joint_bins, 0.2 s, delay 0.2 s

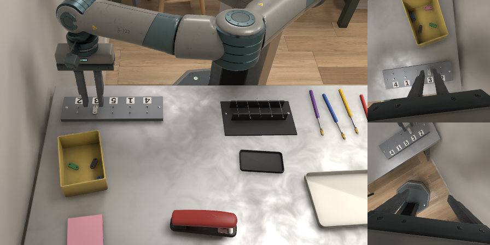R joints 158 33 -142 136 130 -56 64, 391 -208 186, 0 0 -100, 0 -100 0, 128. L joints 96 2 -94 76 91 -90 112, 653 -71 55, 8 7 -99, 63 -78 0, 28. Torso joints 588. Camera 1071 470 846, -51 -32 -80, -58 81 5

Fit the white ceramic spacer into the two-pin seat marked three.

128 128 128 128 128 128 128 255 132 128 131 126 131 124 127 55 128
